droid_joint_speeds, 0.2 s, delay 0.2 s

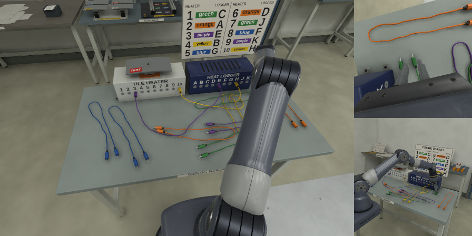R joints 29 63 40 -18 66 60, 618 -374 65, 3 -35 -94, -99 -10 0, 26. Torso joints 447. Base. Head -9 50. Camera 18 159 648, 63 -11 -77, -15 -99 1

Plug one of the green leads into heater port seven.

[0.00, 0.01, 0.00, 0.00, -0.01, 0.00, 0.76, 0.000, 0.000, 0.000, 0.00, 0.00, 0.00]
